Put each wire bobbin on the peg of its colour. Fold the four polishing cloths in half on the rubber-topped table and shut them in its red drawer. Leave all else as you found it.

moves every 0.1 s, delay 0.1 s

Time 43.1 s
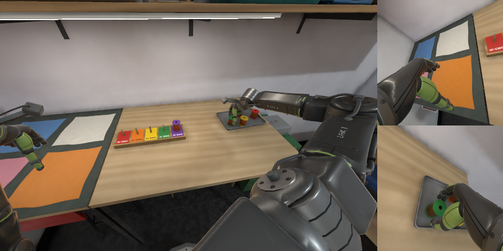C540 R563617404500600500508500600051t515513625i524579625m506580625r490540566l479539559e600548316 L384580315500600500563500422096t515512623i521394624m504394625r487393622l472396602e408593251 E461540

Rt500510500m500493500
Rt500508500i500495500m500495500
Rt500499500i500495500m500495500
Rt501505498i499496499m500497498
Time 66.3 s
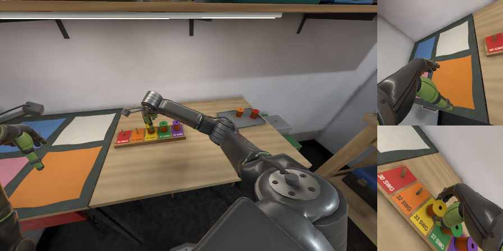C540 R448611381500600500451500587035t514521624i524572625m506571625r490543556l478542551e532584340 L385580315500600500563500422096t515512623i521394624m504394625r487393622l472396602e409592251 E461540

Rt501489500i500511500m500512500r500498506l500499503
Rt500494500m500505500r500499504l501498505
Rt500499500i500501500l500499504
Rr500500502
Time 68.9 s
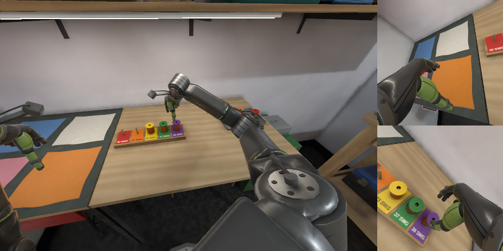C540 R478598391500600501462500593062t515508625i524586625m506585625r490540566l479539559e552578341 L385580315500600500563500422096t515512623i521394624m504394625r487393622l472396602e408592251 E461540

R539499513500507500500
R539499513500507500500
R539499512500507500500
R539499512500507500500
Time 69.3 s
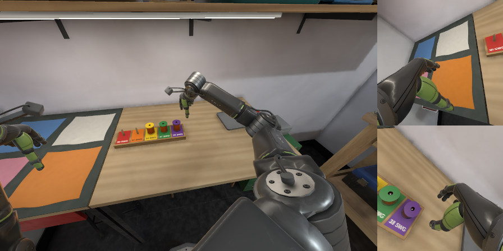C540 R494598396500600500471500596062t515508625i524586625m506585625r490540566l479539559e565576338 L385580315500600500563500422096t515512623i521394624m504394625r487393622l472396602e408592251 E461540

R539499512500507500500
R539499512500507500500
R539499513500507500500
R540498513500507499500
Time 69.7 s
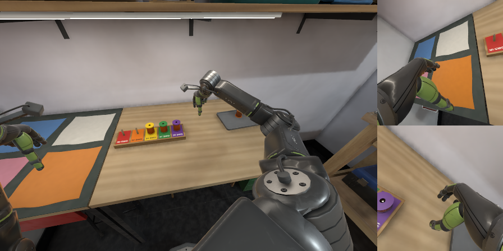C540 R511599402500600500482500598062t515508625i524586625m506585625r490540566l479539559e575572334 L385580315500600500563500422096t515512623i521394624m504394625r487393622l472396602e408592251 E461540

R539499512500507499500e516494491
R539499512501507500500e515495491
R539499512501507500500e514493492
R539498512500507500500e512489494
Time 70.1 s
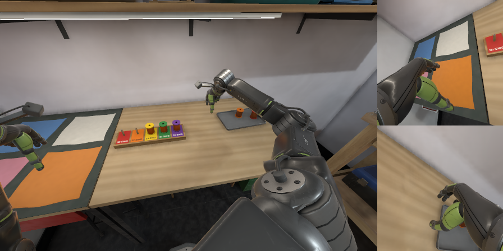C540 R531599409500600500494500600062t515508625i524586625m506585625r490540566l479539559e583569330 L385580315500600500563500422096t515512623i521394624m504394625r487393622l472396602e408592251 E461540

R539498513500507500500e510491494
R539499513501507500500
R539500512500507500500
R539499511500507500500
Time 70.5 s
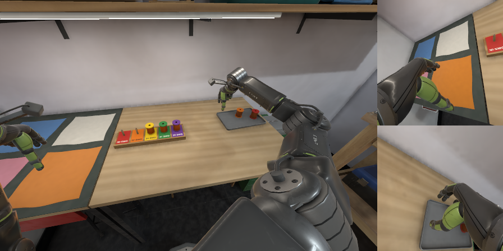C540 R548599416500600500504500600062t515508625i524586625m506585625r490540566l479539559e588564327 L384580315500600500563500422096t515512623i521394624m504394625r487393622l472396602e408592251 E461540

R539498512501507500500
R538499512501506499500
R536501511500506499500
R532504509500505500500
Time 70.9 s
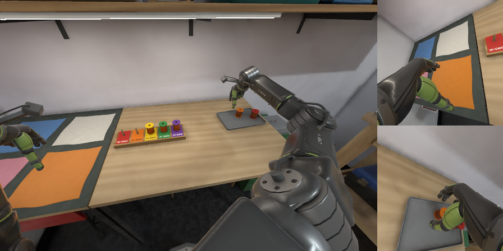C540 R565599421500600500514500599062t515508625i524586625m506585625r490540566l479539559e590562326 L384580315500600500563500422096t515512623i521394624m504394625r487393622l472396602e408592251 E461540

R527508506
R523512503
R518514502501501499500
R513514501
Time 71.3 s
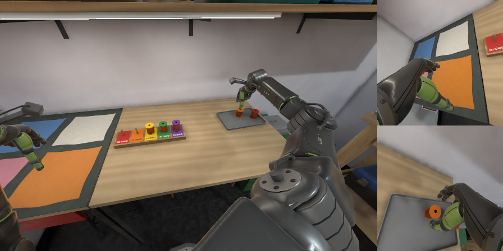C540 R577604425500600500518500598062t515508625i524586625m506585625r490540566l479539559e590562326 L384580315500600500563500422096t515512623i521394624m504394625r487393622l472396602e408592251 E461540

R507514499
R503514499500500500500
R501513499
R500512498
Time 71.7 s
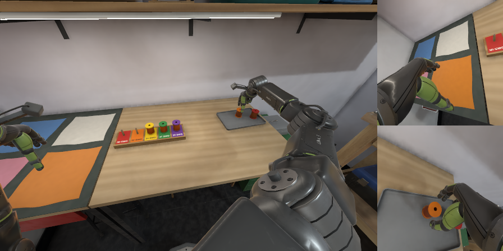C540 R580611425500600500518500598062t515508625i524586625m506585625r490540566l479539559e590563325 L384580315500600500563500422096t515512623i521394624m504394625r487393622l472396602e408592251 E461540

R500510498
R500508498
R499504499
R500501499
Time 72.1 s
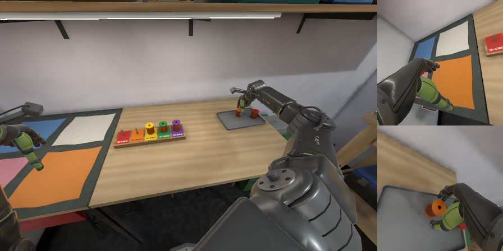C540 R580616425500600500518500598062t515508625i524586625m506585625r490540566l479539559e590565325 L384580315500600500563500422096t515512623i521394624m504394625r487393622l472396602e408592251 E461540

hold
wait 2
Rt500512500i500488500m500488500
hold
Rt500511500i500488500m500488500
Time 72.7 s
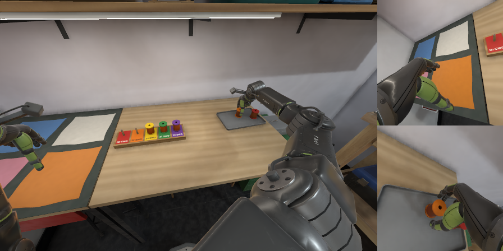C540 R580616425500600500518500598058t515510625i524583625m506583625r490540566l479539559e590565325 L384580315500600500563500422096t515512623i521394624m504394625r487393622l472396602e408592251 E461540

Rt500510500i500493500
Rt500508500i500495500m501495500
Rt500503500i500495500m501495500
Rt501505498i499496499m500496499r500500499
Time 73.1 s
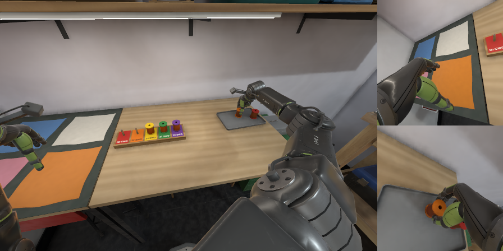C540 R580616425500600500518500598034t515522625i524571626m506571626r490540566l479539559e590565325 L384580315500600500563500422096t515512623i521394624m504394625r487393622l472396602e408592251 E461540

Rt501513496i499492498m499493497r500500497l500500498
Rt502522494i498490497m499491496
Rr500500497l501500497
Rt502522494i499489497m500490497r500500497
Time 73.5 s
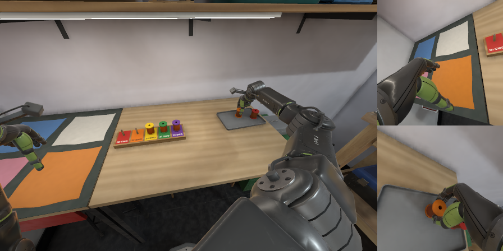C540 R580617425500600500518500598031t515523624i524569625m506569625r490540563l479539558e590565325 L384580315500600500563500422096t515512623i521394624m504394625r487393622l472396602e408592251 E461540

Rl501501498
Rr500500497l500500498
Rl500500498
Rr500500497l500500498
R499497498
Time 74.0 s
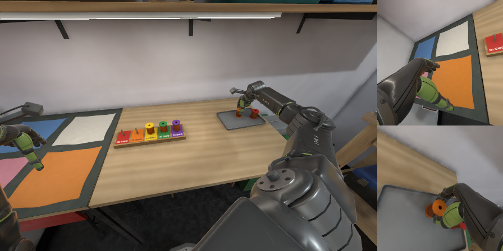C540 R580617425500600500518500598031t515523624i524569625m506569625r490540560l479540554e590565325 L384580314500600500563500422096t515512623i521394624m504394625r487393622l472396602e408592251 E461540

R499495498r500501498l500501498
R500490498
R500482498
R500477498t501521495r499501499l500501499
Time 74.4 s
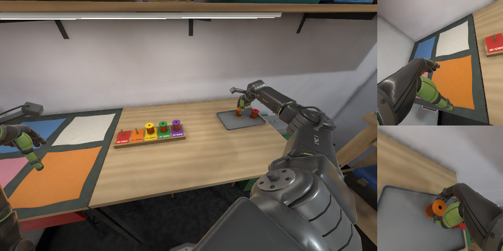C540 R580615425501600500518500598031t515523624i525569625m506569625r490541557l479541552e590564325 L384580314500600500563500422096t515512623i521394624m504394625r487393622l472396602e408592251 E461540

R500474498
R498474498
R497475497r500502499
R493476496
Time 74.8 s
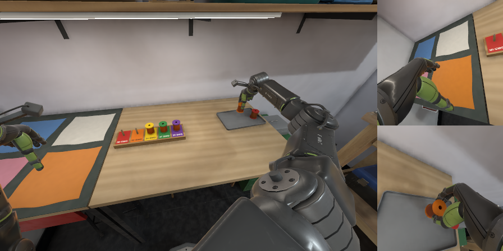C540 R580605425500600500518499598031t515523624i525569625m506569625r490541557l478542551e590562325 L384580314500600500563500422096t515512623i521394624m504394625r487393622l472396602e408592251 E461540

R487477494
R481480493
R477483492500499500500
R472486490500498500500
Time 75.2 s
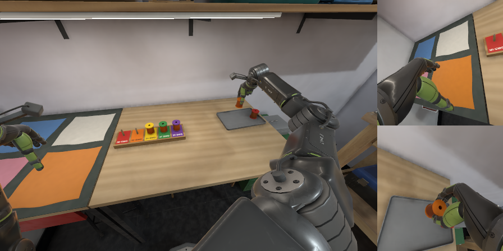C540 R575596423501600501518499598031t515523624i525569625m506569625r490543556l478542551e590561326 L384580314500600500563500422096t515512623i521394624m504394625r487393622l472396602e408592251 E461540

R467491488500496500500
R463495487500494500500
R461497486500493500500
R460498486500493501500
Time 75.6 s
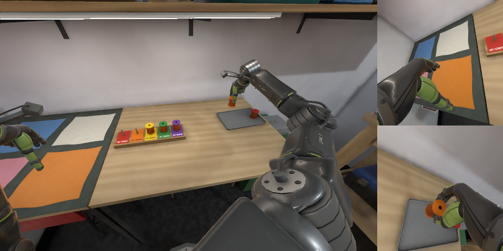C540 R560593419501600501513499599031t515523624i525569625m506569625r490543556l478542551e589561326 L384580314500600500563500422096t515512623i521394624m504394625r487393622l472396602e408592251 E461540

R461498486500493501500
R461498486499493500500t503521494
R460498486499493500500
R459498486500493500500
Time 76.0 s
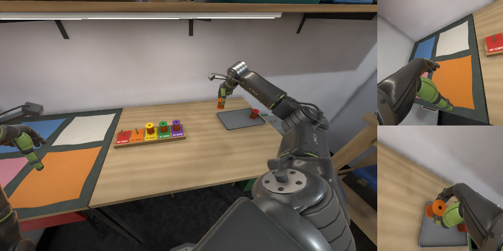C540 R543593413501600500502500600031t515523624i525569625m506569625r490543556l478542551e586564329 L384580314500600500563500422096t515512623i521394624m504394625r487393622l472396602e408592251 E461540

R460498485500493500500
R460498485500493500500
R460498486500494500500
R460498486500493501500
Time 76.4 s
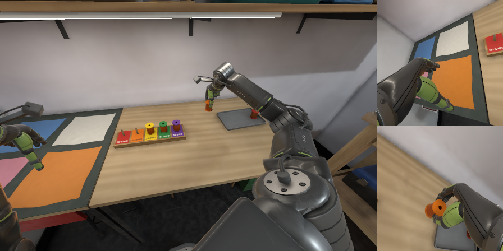C540 R525593408501600500491500600031t516523624i525569625m506569625r490543556l478542551e580568332 L384580314500600500563500422096t515512623i521394624m504394625r487393622l472396602e408592251 E461540

R460498486500493501500
R460498486500493500500
R460498486500493500500e474511509
R460498486500493500500
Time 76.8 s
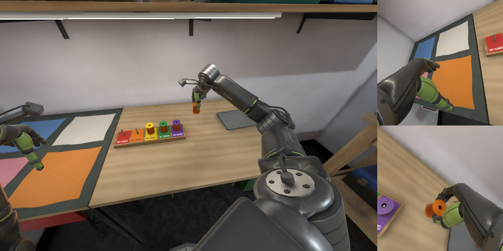C540 R507593402500600500481500598031t516523624i525569625m506569625r490543556l478542551e571572337 L385580314500600500563500422096t515512623i521394624m504394625r487393622l472396602e408592251 E461540

R460498486500493500500
R460498486500493500500
R460498486500493500500
R460498486500493500500
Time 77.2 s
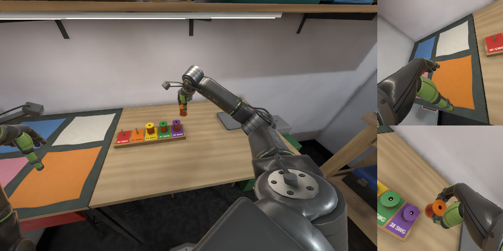C540 R489593396500600500470500595031t516523624i525569625m506569625r490543556l478542551e559575340 L385580314500600500563500422096t515512623i521394624m504394625r487393622l472396602e408592251 E461540

R460498486501493500500
R460498485501493501500
R460498485500493501500e468504502
R460498486500493500500e466503501
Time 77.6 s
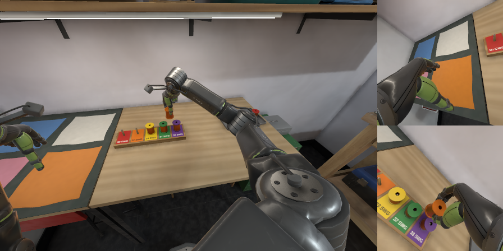C540 R472593391500600501460500592031t516523624i525569625m506569625r490543556l478542551e547576342 L385580314500600500563500422096t515512623i521394624m504394625r487393622l472396602e408592251 E461540

R460498486500494500500e468501500
R461498486500493500500
R460498486501493500500
R462498486501494501500t500520495i498492499m500489496
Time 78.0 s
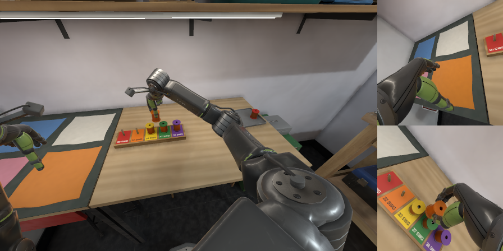C540 R454593385501600500451500587029t517524624i524567625m506569625r490543556l478542551e533576343 L385580314500600500563500422096t515512623i521394624m504394625r487393622l472396602e409592251 E461540

R465499487500494501500
R470500489500495500500
R478502492
R486504495500499500500
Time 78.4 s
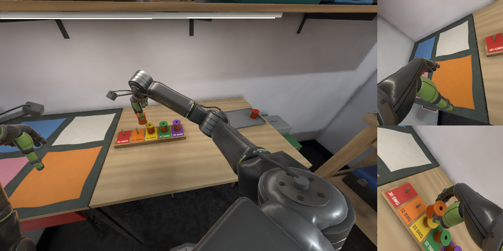C540 R438594380500600500443500582029t516524624i524567625m506569625r490543556l478542551e521574341 L385580314500600500563500422096t515512623i521394624m504394625r487393622l472396602e409592251 E461540

R490505496
R492505496t499519495
R492505496e491505496
R494503498
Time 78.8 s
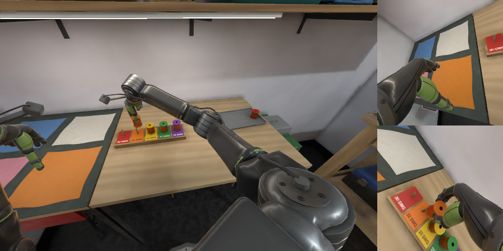C540 R433597378501600500442500582029t516524624i524567625m506569625r490543556l478542551e517575340 L385580314500600500563500422096t515512623i521394624m504394625r487393622l472396602e409592251 E461540

R497501498
R499499498
hold
hold
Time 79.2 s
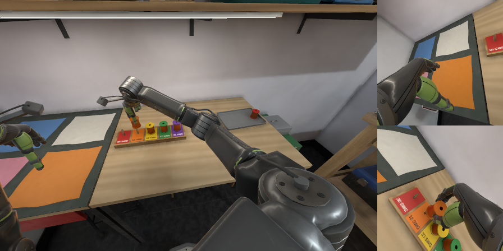C540 R431598378501600500442500582029t515524624i524567625m506570625r490543556l478542551e515576339 L385580314500600500563500422096t515512623i521394624m504394625r487393622l472396602e409592251 E461540

hold
hold
hold
R501498499
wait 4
R500499499
R499499498
R498500497
hold
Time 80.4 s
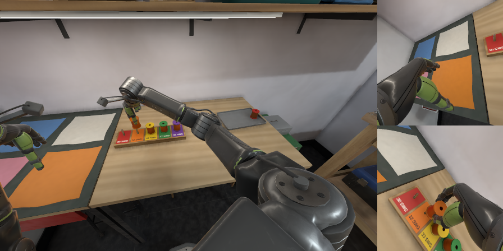C540 R431598378500600500442500582029t515524624i524567625m506570625r490543556l478542551e515576339 L385580314500600500563500422096t515512623i521394624m504394625r487393622l472396602e409592251 E461540

R499500498
R499501498
R500503498
R500503499
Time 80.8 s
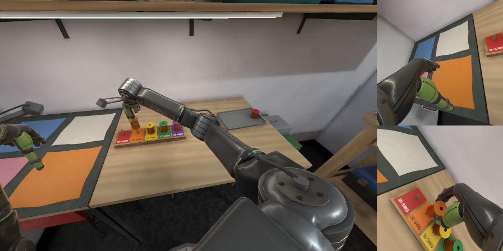C540 R430599378500600500442500582029t515524624i524567625m506570625r490543556l478542551e514576339 L385580314500600500563500422096t515512623i521394624m504394625r487393622l472396602e409592251 E461540

R501503499
R501503499
R500504499
R500504499
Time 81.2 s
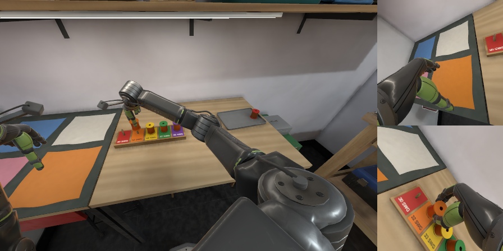C540 R430601378500600500442500582029t515524624i524567625m506570625r490543556l478542551e515577339 L385580314500600500563500422096t515512623i521394624m504394625r487393622l472396602e409592251 E461540

R500504499
R501504499
R501505499
R501506499e503498501
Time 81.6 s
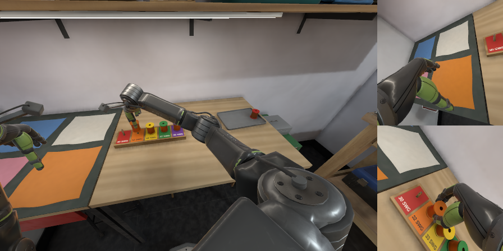C540 R430604378500600500442500582029t515524624i524567625m506570625r490543556l478542551e515578338 L385580314500600500563500422096t515512623i521394624m504394625r487393622l472396602e409592251 E461540

R500506499e503496502
R500505499
R501506498
R501505499
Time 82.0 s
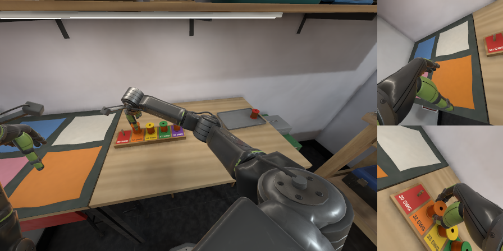C540 R430608378500600500442500582029t515524624i524567625m506570625r490543556l478542551e517578339 L385580314500600500563500422096t515512623i521394624m504394625r487393622l472396602e409592251 E461540

R500504499
R500502499
R500500499
hold
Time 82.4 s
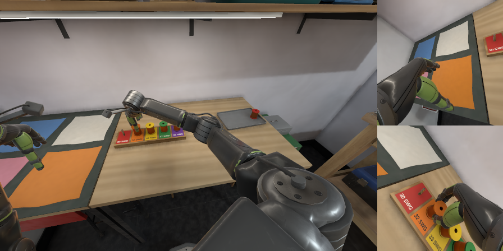C540 R430610378500600500442500582029t515524624i524567625m506570625r490543556l478542551e517579339 L385580314500600500563500422096t515512623i521394624m504394625r487393622l472396602e409592251 E461540

hold
R501500499t500509498i500497499m500494498
Rt500501500i500500501m500499500
Rt500498500i500502500m500502500
Rt500496500i500504500m500504500
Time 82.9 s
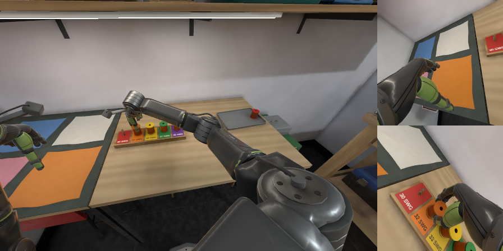C540 R430611378500600500442500582031t515523624i524567626m506570625r490543556l478542551e517580339 L385580315500600500563500422096t515512623i521394624m504394625r487393622l472396602e409592252 E461540

Rt500491500i500513499m500511500r500499502l500499501
Rt500484500i500517500m500515500r500497503l500498504
Rt500489500m500511500r500498506l500499503
Rr500499504l501499505
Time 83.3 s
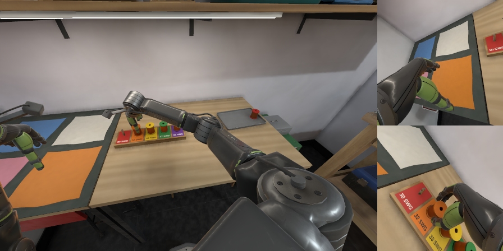C540 R430611378500600500442500582045t515516625i524575625m506577626r490542557l478541552e517580339 L385580315500600500563500422096t515512623i521394624m504394625r487393622l472396602e409592251 E461540

Rl501499504
Rt500501500r500500502l501499504
Rr500500502l500500502
Rr500500502l500500502
